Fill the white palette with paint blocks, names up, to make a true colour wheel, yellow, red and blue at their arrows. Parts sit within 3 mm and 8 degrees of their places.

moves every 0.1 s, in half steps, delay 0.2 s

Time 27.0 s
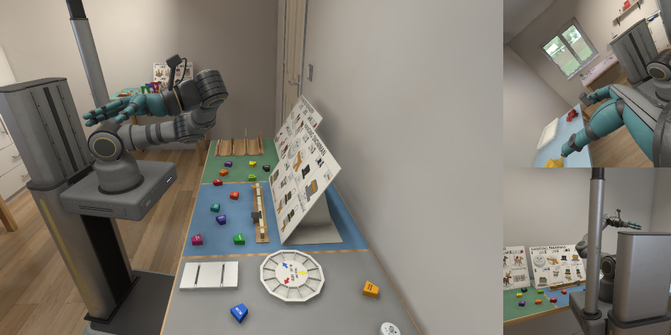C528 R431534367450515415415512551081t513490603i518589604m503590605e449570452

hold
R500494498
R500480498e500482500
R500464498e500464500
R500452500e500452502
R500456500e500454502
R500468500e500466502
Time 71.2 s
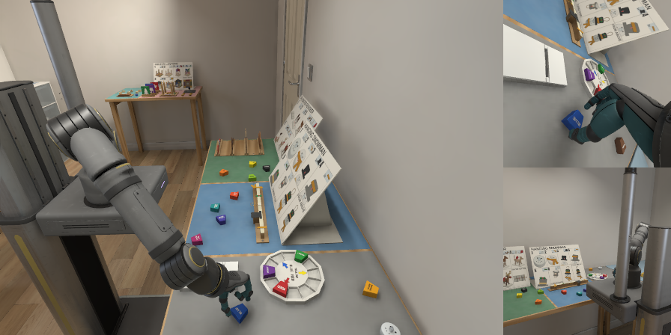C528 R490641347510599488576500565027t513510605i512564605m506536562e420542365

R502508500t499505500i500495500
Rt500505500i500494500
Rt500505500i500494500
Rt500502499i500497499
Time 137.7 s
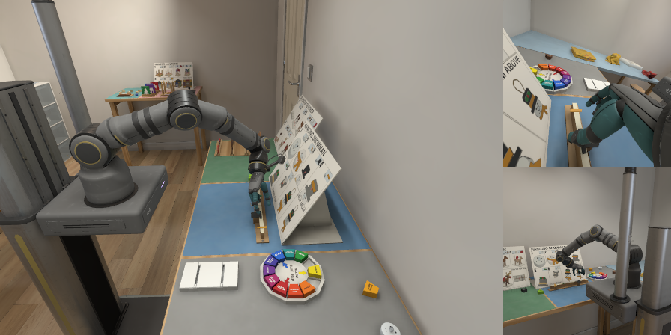C528 R507629433532590470450488414037t512505604i512573605m505537562e453548430

R471500659505456495500
R463498656507454493500
R456500653507454493500
R450500650509454490500
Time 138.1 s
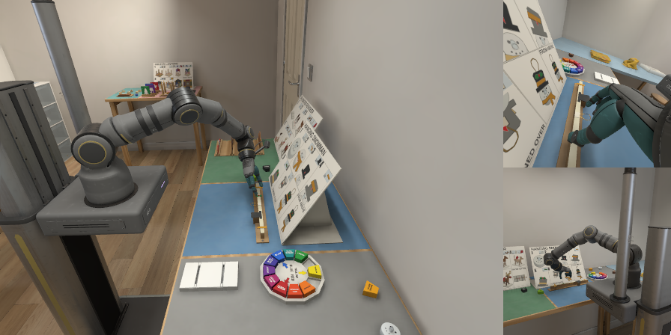C528 R503629462541589482475492404037t512505604i512573605m505537562e450549443

R445504647511454490500
R449510634511456490500
R458516616509460492500
R475520585505470495500
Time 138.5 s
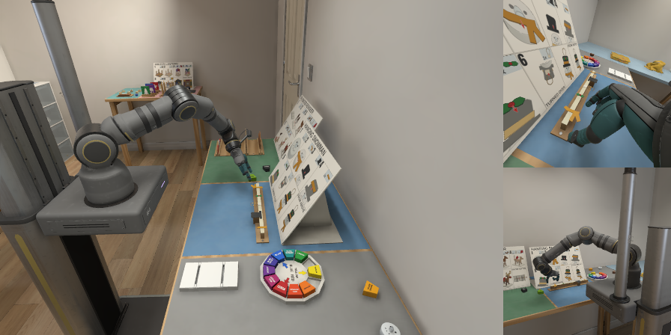C528 R494630489549587499502497400037t512505604i512573605m505537562e444549454

R490522552504478497500
R500518524
R501510508502494498500
R502502502
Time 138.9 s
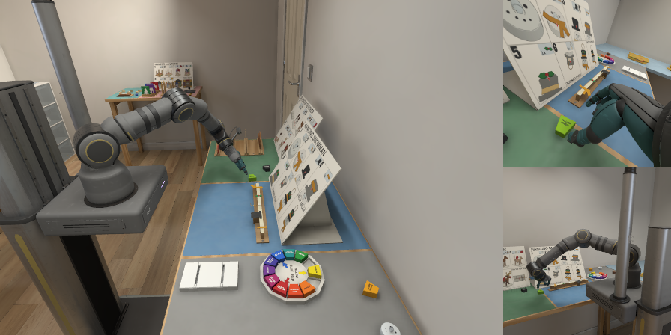C528 R491634501550586508517499401037t512505604i512573605m505537562e441553459

hold
hold
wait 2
R508510499t501504500i501497500
R516522499t501505500i501496500
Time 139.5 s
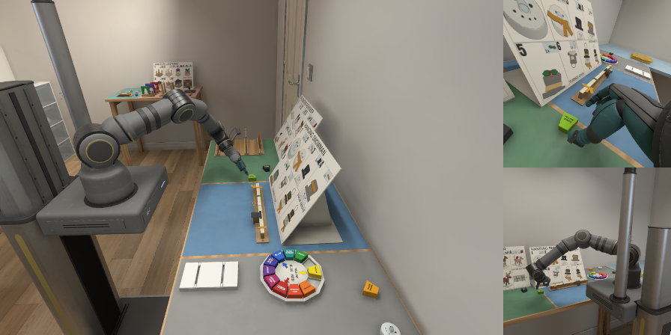C528 R491634501551586509518500402037t512505604i512573605m505537562e441553459

R523534502502502502500i500496500
R525536504t500504500i500495500
R523534502t500504500i500495500
R518528501t500504500i500495500
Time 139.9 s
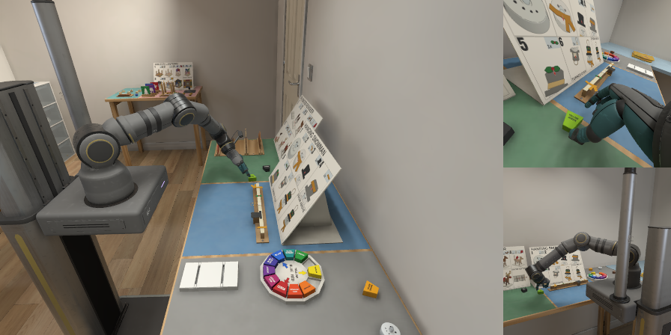C528 R495639502550586509517500401030t513510604i513568605m505537562e441559461

R514520500t500504500i500495500
R508512499t500504500i500495500
R504506499t500504500i500495500
Rt500504500i500495500
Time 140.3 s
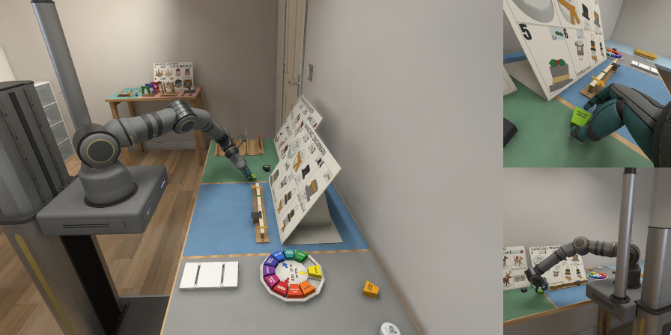C528 R497643502550586509517501401022t513515605i513562605m505537562e441564462

Rt500504500i500495500
Rt500504500
Rt500503499i500496499
R502496498t500508498i501491497m500500498
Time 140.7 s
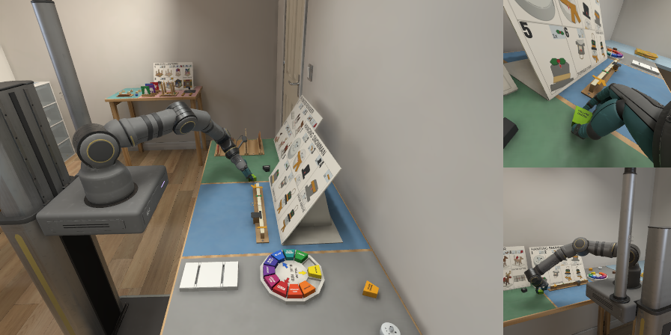C528 R497644502550586509517501402017t513518605i513558606m505537562e441564462

R502480498500498500500t501513497i502486496m500500497
R499458494498494500500t501514497
R497438484497476505500m500500497
R493430469495458509500t501514497
R491430445494440513500m500500497
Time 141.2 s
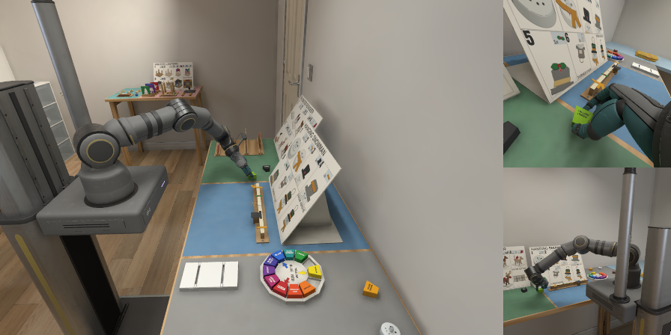C528 R497638502549586511522500402016t513518604i513557605m505537559e442558460

R487436423494432515500
R486446405495428519500
R486454391497426521500m500500498
R488464380500424522500
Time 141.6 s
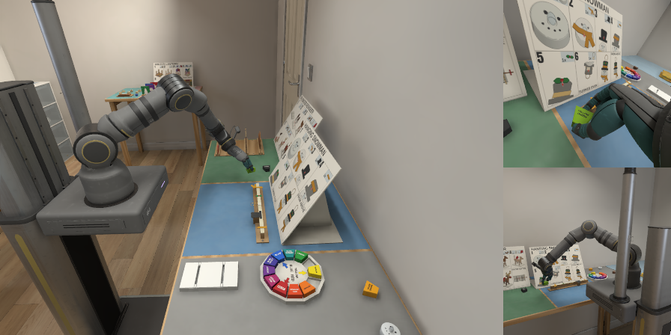C528 R495627491535590525558501418016t513519604i513557605m505537556e443535443

R492472376504426522500
R495480373507430519500m500501498
R499482370509432519500e442448404
R501484368512434514500e449466413
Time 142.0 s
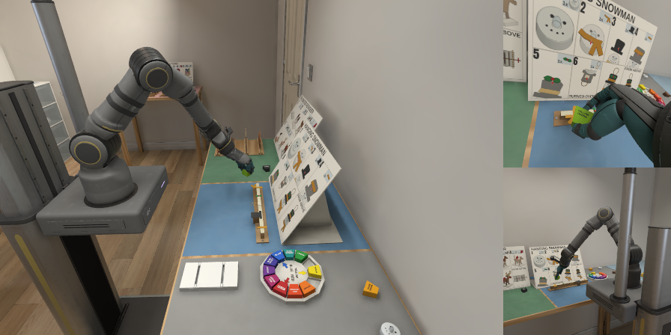C528 R493621471510592537587510451016t513519604i513557605m505537554e434518422

R502484366516434510500
R500486362519434505500e472498415
R497486357518432501500e482510414
R494484353521432491500e487520411
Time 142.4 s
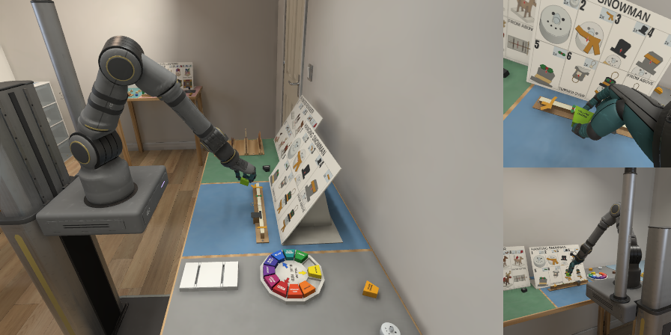C528 R492619448487589543598518490017t513519604i513557605m505538553e426513406

R490484356519434483500e489530411
R486484368516442477500
R486486389513450478500
R489490419509464482500
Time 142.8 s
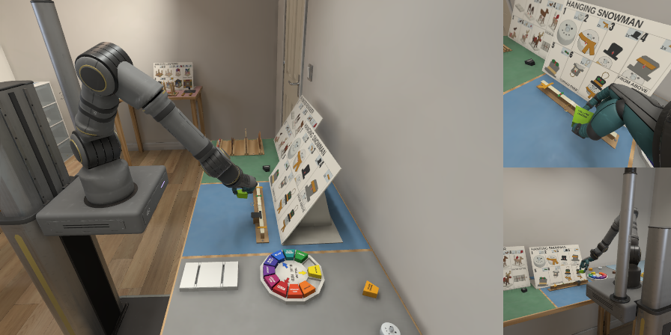C528 R490616424477586546595509531017t513519604i513557605m505538553e423517392

R493494446507478491500
R498496474503488495500
R500498490
hold
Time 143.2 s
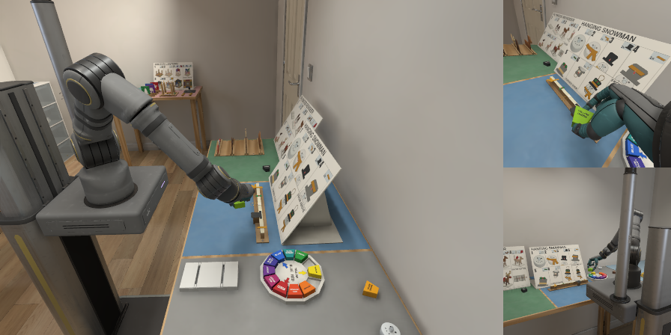C528 R488614412476586545588500547017t513519604i513557605m505538553e422521385

hold
hold
B503498500
B510493501
B521486501
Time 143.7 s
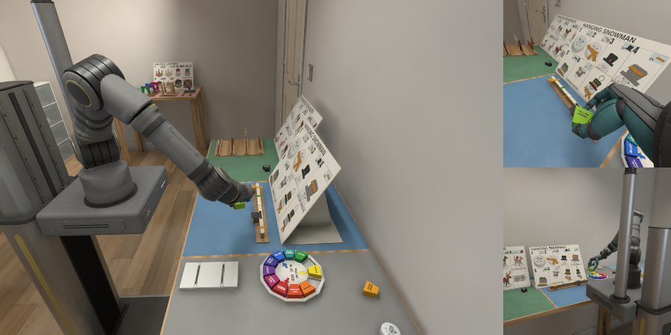C528 R488614412476586545588500547017t513519604i513557605m505538553e423521385

B531478501
B540472501
Rt502514497 B547468501
R502500498 B550465501
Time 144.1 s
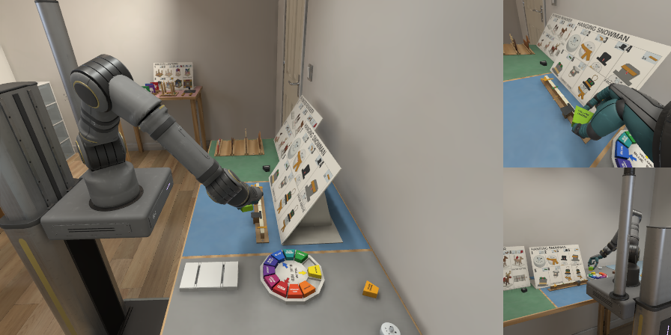C528 R499614406476586545588500548017t513519604i513557605m505538553e436521376

B551464502
B550465502
B546468501
B540473501
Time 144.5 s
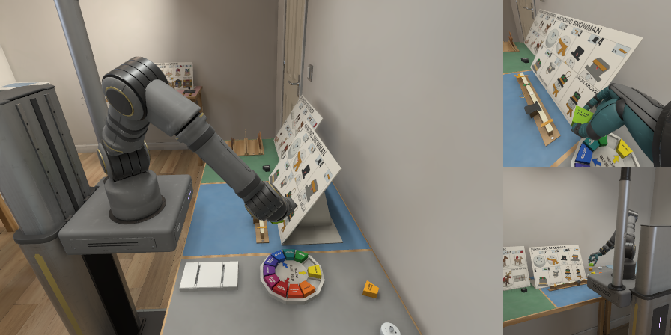C528 R521614391476586545588500548016t513519604i513557605m505538553e458521362

B531479501
B521486501
B510493500
hold
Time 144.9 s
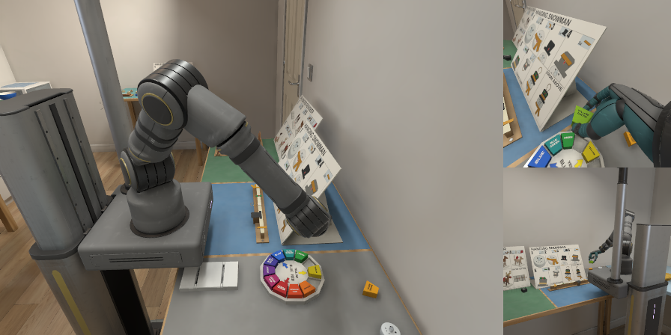C528 R537614380475586545588500548016t513519604i513557605m505538553e472521353

hold
hold
hold
R502516500
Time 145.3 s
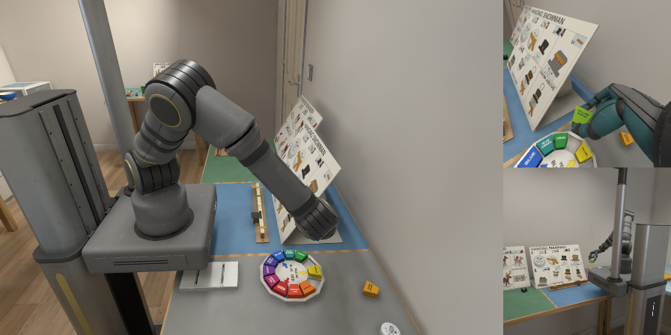C528 R538614380476586545588500548016t513519604i513557605m505538553e473521352

R500534500502500500500
R500560498502500498500
R500580498
R500586498
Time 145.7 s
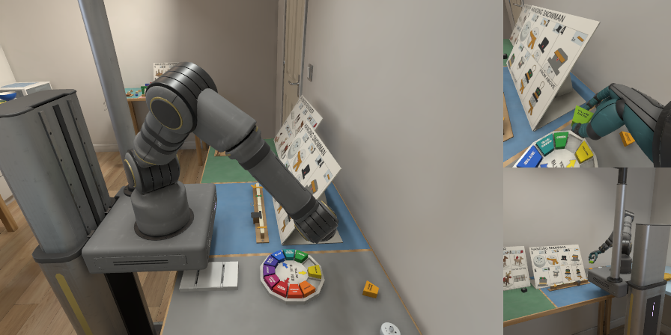C528 R538618380476586545588499548016t513519604i513557605m505538553e474524350

R498580500498500502500
R498560500
R498540502498500502500
R500522500
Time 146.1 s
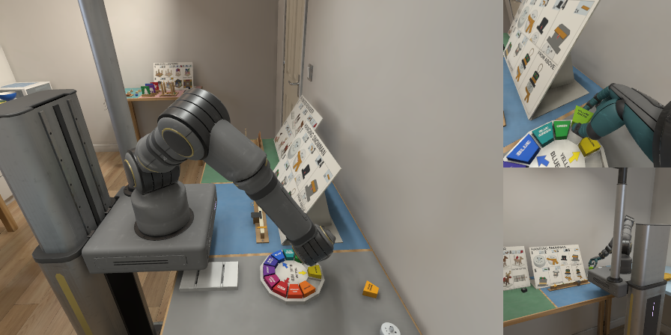C528 R538632380476586546588499548016t514519604i513557605m505538553e479533344

hold
hold
hold
hold
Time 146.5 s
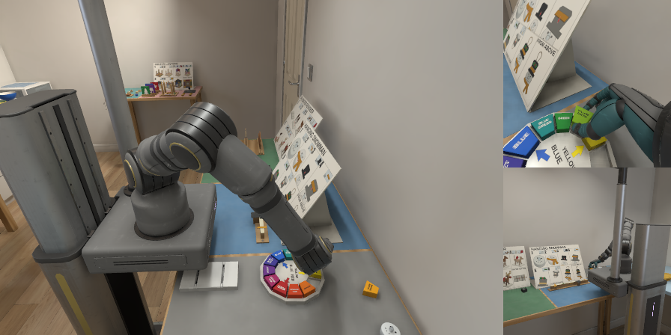C528 R538636380475586545588500548016t514519604i513557605m505538553e480535344

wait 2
R502506500498500500500
R504514499498498502500
R504520497498498502500
R502522498
R500520500498500500500
R500518500
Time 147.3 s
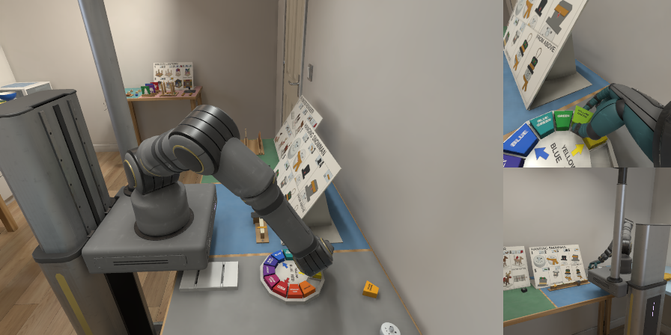C528 R538639379474586544587501549016t514519604i513557605m505538553e482537344

R502512500
R502508500
R500504500
R500502500
